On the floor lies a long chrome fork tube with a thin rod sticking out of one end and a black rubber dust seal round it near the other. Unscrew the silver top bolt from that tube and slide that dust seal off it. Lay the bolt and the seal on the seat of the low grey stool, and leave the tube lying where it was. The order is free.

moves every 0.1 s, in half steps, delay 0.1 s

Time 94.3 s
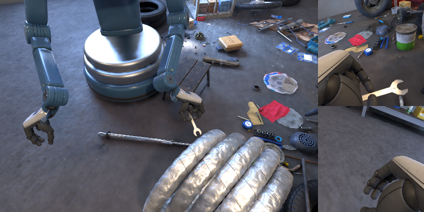C550 R352707368499597474400501506028t522541677i534592678m509591678r486557593l469556585e336630483 L533714400510594466404499471000t525451655i526424657m510436589r486439579l469440572e521636520

L395514479503516506500e475498463
L392512478503514506500e458502468
L392514481504514504500e449504470
L393516483503514503500e446504470
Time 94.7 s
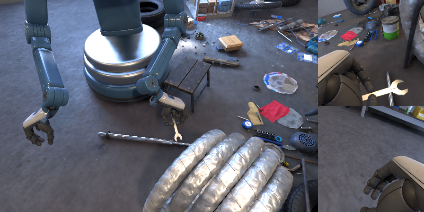C550 R352707368499597474400500506028t522541677i534592678m509591678r486557593l469556585e337630483 L510718395504594467402498481000t525451655i526424657m510436589r486439579l469440572e516636512

L393518483501514504500e445500471
L393520485501514504500t503487493i502510495e443498473
L393520488501514504500e443496473
L393522494501514504500e442496474
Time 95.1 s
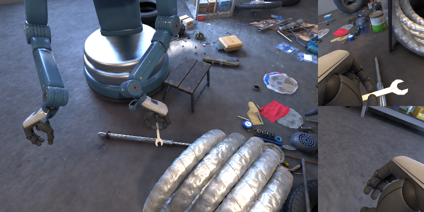C550 R352707368499597474400500506028t522541677i534592678m509591678r486557593l469556585e337630483 L487722391499595468400496491000t525451655i526424657m510436589r486439579l469440572e504636506

L393524494501514504500e445492471
L393524494501514504500e462488454
L393524494503514503500e475480436
L398522494503514503500e480476427
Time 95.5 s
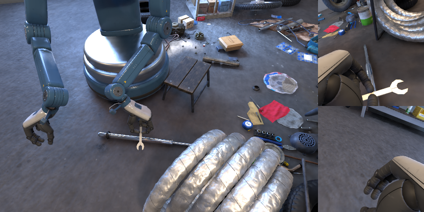C550 R352707368499597474400500506028t522541677i534592678m509591678r486557593l469556585e337630483 L464728389495595470400495501000t525451655i526424658m510436589r486439579l469440572e493634499

L404520495503512506500e477472426
L419518497503510506500e477472435
L432514496504510504500e475472445
L452510497504508502500e478476455
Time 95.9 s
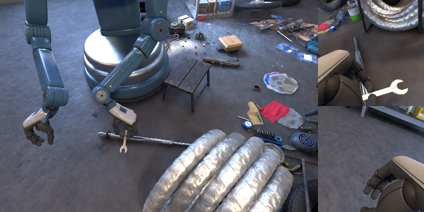C550 R352707368499597474400500506028t522541677i534592678m509591678r486557593l469556585e337630483 L443733388491595471401494509000t525451655i526424658m510436589r486439579l469440572e487629484

L465506499503506503500e483482466
L483502499e495490483
Le500496494
hold
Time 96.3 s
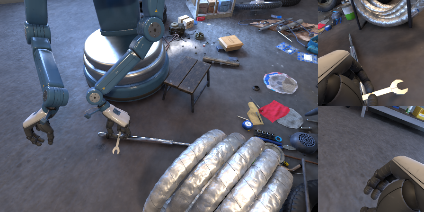C550 R352707368499597474400500506028t522541677i534592678m509591678r486557593l469556585e337630483 L435736388490595472401493513000t525451655i526424658m510436589r486439579l469440572e483625477

L501496501
L501496501501500501500
hold
L500496500
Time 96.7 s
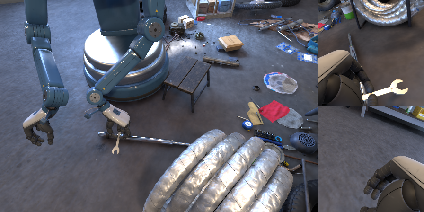C550 R352707368499597474400500506028t522541677i534592678m509591678r486557593l469556585e337630483 L435736388489596473401492513000t525451655i526424658m510436589r486439579l469440572e484625477

R500496500
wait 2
L500508503499500501500
L503522506498500504500e497496494
L502534509498502507500e501494486
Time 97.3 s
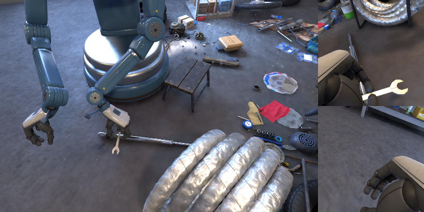C550 R352706368499597474400500506028t522541677i534592678m509591678r486557593l469556585e337630483 L435736388489596473401492513000t525451655i526424658m510436589r486439579l469440572e483625477

L504536507498502507500e499492484
L501528507e491492487
L501516501e489492488
L500506500e489494491
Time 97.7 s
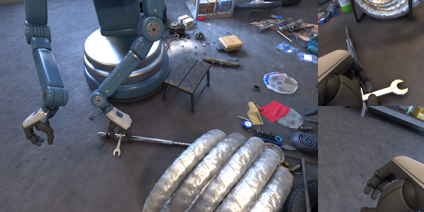C550 R352707368499597474400500506028t522541677i534592678m509591678r486557593l469556585e337630483 L435744389485595472402489514000t525451655i526423658m510436589r486439579l469440572e483624475

L503506500e489496497
Le490498498
hold
hold
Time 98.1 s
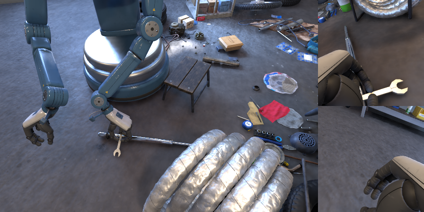C550 R352707368499597474400500506028t522541677i534592678m509591678r486557593l469556585e337630483 L435745389485595472402488514000t526451655i526423658m510436589r486439579l469440572e482623474

hold
Lt501494497i501505497
Lt500500499i500501500
Lt500501500i500499500
hold
Lt500501500i500498500
Lt500502500i500498500
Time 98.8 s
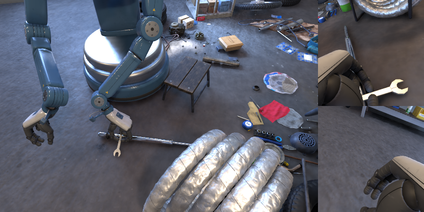C550 R352707368499597474400500506028t522541677i534592678m509591678r486557593l469556585e337630483 L435745389485595472402488514002t526452654i526422658m510436589r486439579l469440572e482623474

Lt499506501i499494500m500500501r500500501l500500501
Lt499510502i499489499m500501507r500501502l500500504
Lt498510500i498488499m500503510r500503509l501503507
Lt499504499m499502511r500502505l502505506
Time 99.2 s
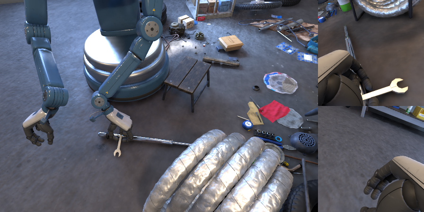C550 R352707368499597474400500506028t522541677i534592678m509591678r486557593l469556585e337630483 L435746389485595472402488514013t525460656i525414657m510437594r486440581l468440575e482623474

Lt499499499m499500508r500502509l501503506
Lt500497500m499499506r500501507l501502504
Lt500497500l501500503
Lt500497500i500501500m500500502r500500503l501500503
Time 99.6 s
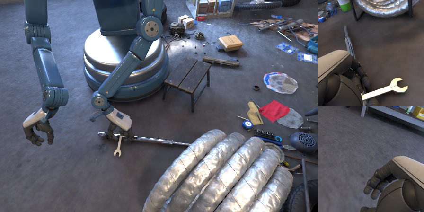C550 R352706368499597474400500506028t522541677i534592678m509591678r486557593l469556585e337630483 L435746389485595472402488514017t524461655i524408657m509438604r486443592l470445582e482623474

hold
hold
L500488500
L500476500
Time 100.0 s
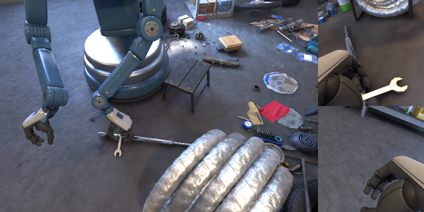C550 R352707368499597474400500506028t522541677i534592678m509591678r486557593l469556585e337630483 L435746389485595473402488514014t524458655i524408657m509439605r486443594l470445585e482623474

L500460500e535500491
R501496501 L500446500e548496481
L507430499499502499500e562498485
L518418500500506497500e574502498
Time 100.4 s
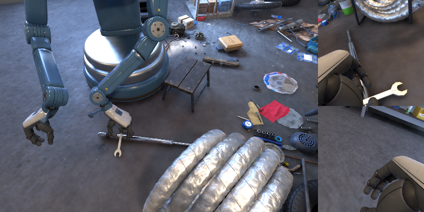C550 R352706368499597474400500506028t522541677i534592678m509591678r486557593l469556585e337630483 L435736389485595472402489514014t524458655i524408657m509439605r486443594l470445585e489623472

L548426506502516496500e596502505
L576440507502526493500e616494507
L594452510502530490500e627486504
L594452510501532489500e626478503
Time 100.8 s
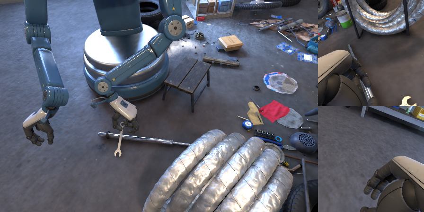C550 R352706368499597474400500506028t522541677i534592678m509591678r486557593l469556585e337630483 L447722391486596475404493527014t524458655i524408657m509439605r486443594l470445585e509623473

L596452511501532489500e624470504
L597454513502532490500e621462507
L599454511502532490500e620456508
R504498502 L599456511502532490500e616452509
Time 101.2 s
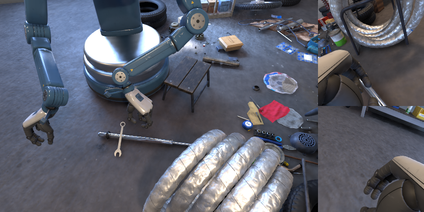C550 R352706368499597474400500506028t522541677i534592678m509591678r486557593l469556585e337630483 L467713393489597478412500548014t524458655i524408657m509439605r486443594l470445585e536617474

R519502507503500500500 L600462516503532489500e611448516
R540506515506500500500 L601470520502532490500e606444523
R565512525508502500500 L602478524502532490500e603442528
R583516533513504499500 L603484526502532490500e597440534
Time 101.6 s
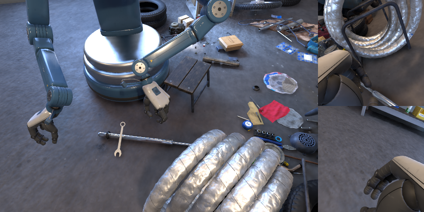C550 R358708370499597477400500506028t522541677i534592678m509591678r486557593l469556585e339630483 L488705397492598482426506567014t524458655i524408657m509439605r486443594l470445585e559606478

R593520535514504498500 L603486526502532490500e591438536
R593520535513502499500 L605486527502532490500e588434539
R591520536513502499500 L603486528502532490500e583432541
R593518535514502498500 L603484528502530490500e575430545
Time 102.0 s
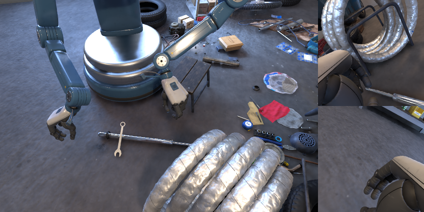C550 R377712378499599486400500509028t522541677i534592678m509591678r486557593l469556585e352633481 L510703403497599485444511582014t524458655i524408657m509439605r486443594l470445585e579593485

R593520535514502498500 L603484528502530490500e570430548
R591522536514504498500 L600486528502530490500e564432548
R591520536514504498500 L591486524500528492500e553440544
R593518535513502496500 L575488521500524492500e540450539
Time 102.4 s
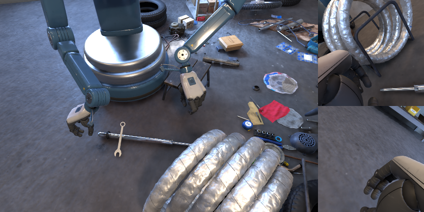C550 R397717386499600496401500511028t522541677i534592678m509591678r486557593l469556585e366634479 L531701409501599487465513593014t524458655i524408657m509439605r486443594l470445585e594579495

R593520535513502496500 L559490515500518494500e528464528
R592522533514502498500 L540492512500512497500
R594522534514502498500e560484465 L522494507
R592520533513502496500e543476449
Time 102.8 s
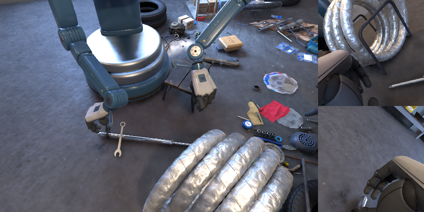C550 R417722394501600506401500513028t522541677i534592678m509591678r486557593l469556585e382634477 L542699412503599487477514596014t524458655i524408657m509439605r486443594l470445585e601570502

R578518530511502498500e533474447
R567514526511502498500e530476452
R550508520510502496500e523480460 L500498500
R533506513507502496500e516484470
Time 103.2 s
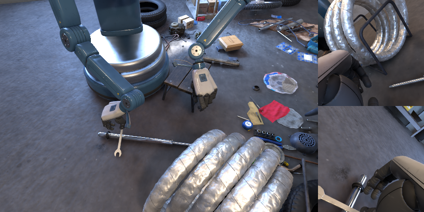C550 R433726401500599513401499514028t522541677i534592678m509591678r486557593l469556585e390629467 L543699412503599487477514596014t524458655i524408657m509439605r486443594l470445585e601569503

R517502507e507490481
hold
hold
hold
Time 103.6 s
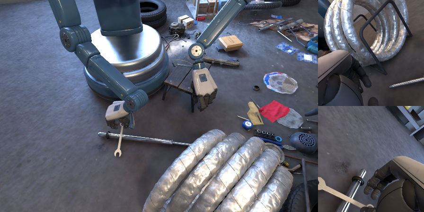C550 R436726402502599515401499515028t522541677i534592678m509591678r486557593l469556585e393627463 L543699412503599487477514596014t524458655i524408657m509439605r486443594l470445585e601570503

R497498500501500499500
hold
R500504500503498500500t500503500i500497500m500497501
R500516500507496499500t500506498i500496499m500498499l501500499
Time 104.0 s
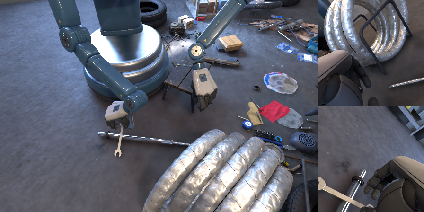C550 R436726402502599516401500515028t522541677i534591678m509591678r486557593l469556585e392627463 L543699412503599487477514596014t524458655i524408657m509439605r486443594l470445585e601570503

R500528500513496499500t500502500i500498500m500499500l501500500e526478466
R499538501517494501500t500501500i500499500m500499500e538466450
R500536500514494501500e544462453
R499528499e534472469
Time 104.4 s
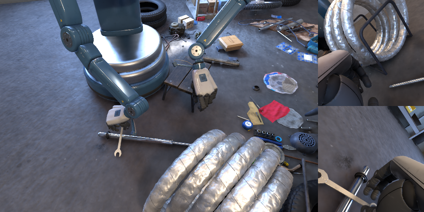C550 R436734403500597526401497511023t522545677i534588678m509589678r486557593l470556584e397622457 L543699412503599487477514596014t524458655i524408657m509439605r486443594l470445585e601570503

R499520499e522482483
R497514500e516488488
R500508500e510492491
hold
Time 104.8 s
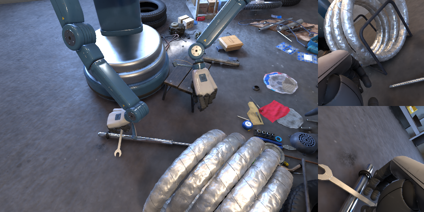C550 R436738403500596527401498510022t522545677i534588678m509588678r486557593l470556584e403618452 L543699412503599487477514596014t524458655i524408657m509439605r486443594l470445585e601569502

hold
hold
hold
Rt500503500i500496500m500496500
Rt500505500i500494500m500495500
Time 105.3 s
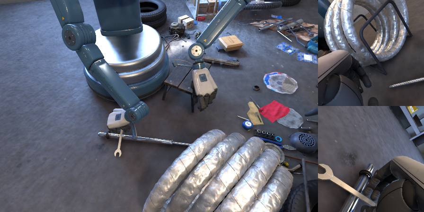C550 R436738403501596527401498510022t522545677i534588678m509588678r486557593l470556584e403618452 L543699412503599487477514596014t524458655i524408657m509439605r486443594l470445585e601569503

Ri500494500m500495500
Rt500504500i500494500m500495500
Rt499504500i500494500m500495500
Rt499501500i500499500m500495500
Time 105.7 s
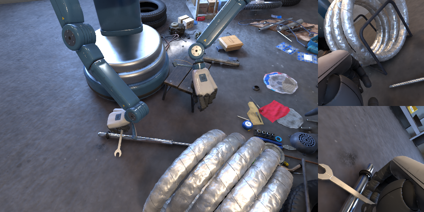C550 R436738403501596527401498510010t522550677i534581679m509581678r486557593l470556584e403618452 L543699412503599487477514596014t524458655i524408657m509439605r486443594l470445585e601569503

Rt500505499i499496499m500498499
Rt501515495i498492497m500494497r500501497l500500497
Rt502525491i497487495m499491494r500500496
Rt502520493i498490496m499492496r500500496l501501496
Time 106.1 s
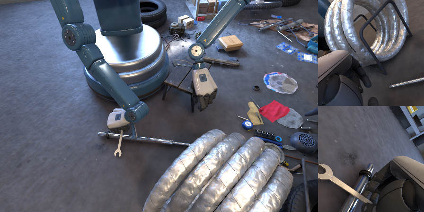C550 R436738403501596527401498510007t522551677i534580679m509579678r486557592l470556583e403618452 L543699412503599487477514596014t524458655i524408657m509439605r486443594l470445585e601570503

Ri498489496m499491496r500500496l501501496
Rr500500496
R499498501t502519494r500501496l500501497
Rr500501496l500501497
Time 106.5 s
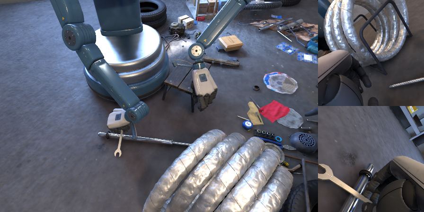C550 R436738403501596527401498510006t522552676i534579678m508579678r486557587l470557578e403618452 L543699412503599487477514596014t524458655i524408657m509439605r486443594l470445585e601570503

hold
Rr499501496l500501497
hold
R500494500r499501497l500501497e499494490
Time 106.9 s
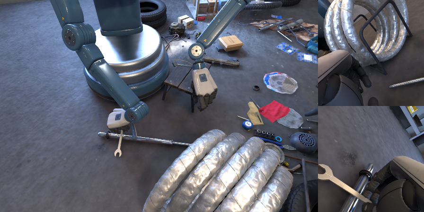C550 R436739403501596527401498510006t521551677i534579678m508579678r486558582l469558575e403618452 L543699412503599487477514596014t524458655i524408657m509439605r486443594l470445585e601569503

R500488500e489496488
R497476500t502521493i498488496r500502499e472502490
R494466500497502500500t502520493i498489496r500502499e458506489
R489458499494500500500t502521493i498488496r500502499e441508491
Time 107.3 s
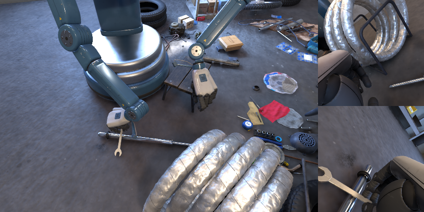C550 R436735403500596526401498510006t521552677i534579679m509579678r486559580l469559573e399618451 L543699412503599487477514596014t524458655i524408657m509439605r486443594l470445585e601570503

R483452499493500501500t503524491i497487495m500490495e435510496
R482458500494500500500t503526491i497486495m500489495e446508500
R487468501496500498500t503528489i496485494m499488494
R493482501
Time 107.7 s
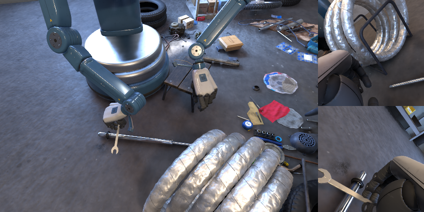C550 R433727402500598521401498510006t522552676i534579679m509579677r486561579l469559572e385621450 L543699412503599487477514596014t524458655i524408657m509439605r486443594l470445585e601570503

hold
hold
hold
R494488505504504496500
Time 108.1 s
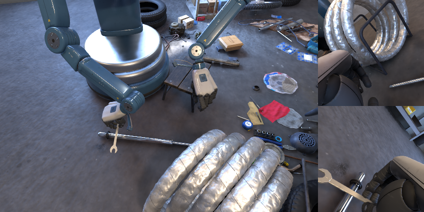C550 R432726402500598521401498510006t522552676i533579679m508579677r486561579l469559572e383621450 L543699412503599487477514596014t524458655i524408657m509439605r486443594l470445585e601570503

R485476511510508491500
R476464516518512484500
R470458521523514477500
R465450526528518472500e415498498
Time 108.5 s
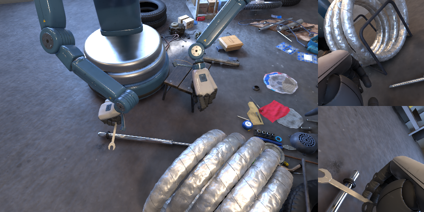C550 R430720406510595529402505517006t522552676i533579679m508579677r486561579l469559572e377622451 L543699412503599487477514596014t524458655i524408657m509439605r486443594l470445585e601569503

R460448528531522469500e411494496
R460444525530524468500e417496507
R462448526532526466500e424498517
R463452525529528466500e425494516
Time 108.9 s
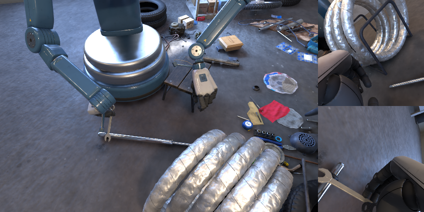C550 R423709412535583543409521535006t522552676i533579679m508579677r486561579l469559572e358622453 L543699412503599487477514596014t524458655i524408657m509439605r486443594l470445585e601570503

R465456521527528468500e421488511
R465462521525530467500e417482510
R465468518525532467500e416478511
R465474515522536467500t502527490m500489495e416476514
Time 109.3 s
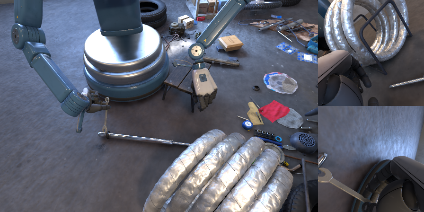C550 R418700417561564546425531558006t522552676i533579679m508579677r486561579l469559572e341620456 L543699412503599487477514596014t524458655i524408657m509439605r486443594l470445585e601570503

R467482514520536469500e421478520
R465490509517538471500e436490536
R464496505517540471500e453502550
R463504504516542473500
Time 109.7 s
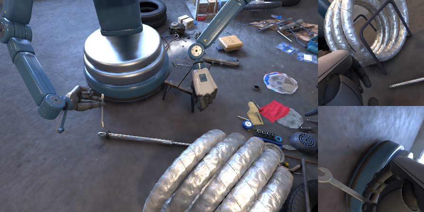C550 R413696418583545533450535579006t522552676i533579679m510579677r486561579l469559572e325616461 L543699412503599487477514596014t524458655i524408657m509439605r486443594l470445585e601570503

R463510501513542475500
R465514499511544477500
R465518497511544479500
R466520495508540482500
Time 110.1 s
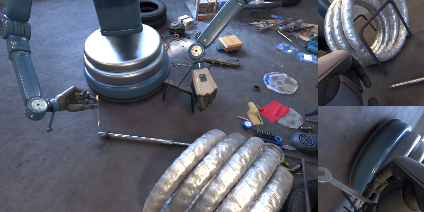C550 R407698417596527509483532593006t522552676i533579679m510579677r486561579l469559572e318618474 L543699412503599487477514596014t524458655i524408657m509439605r486443594l470445585e601569503

R471518494506536486500
R478514496505528490500
R483510499502520493500
R492504500500510494500
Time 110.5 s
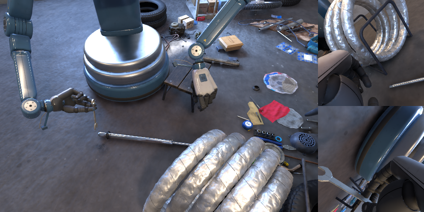C550 R401701415597519488507527596006t522552676i533579679m510579677r486561579l469559572e316621484 L543699412503599487477514596014t524458655i524408657m509439605r486443594l470445585e601570503

hold
hold
hold
hold
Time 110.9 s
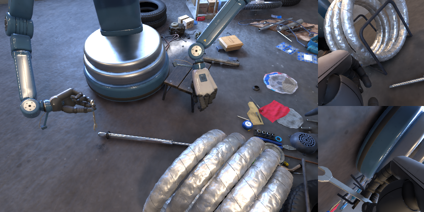C550 R400701414597517485510527596006t522552676i533579679m510579677r486561579l469559572e316621485 L543699412503599487477514596014t524458655i524408657m509439605r486443594l470445585e601570502

hold
R499500501
hold
hold
hold
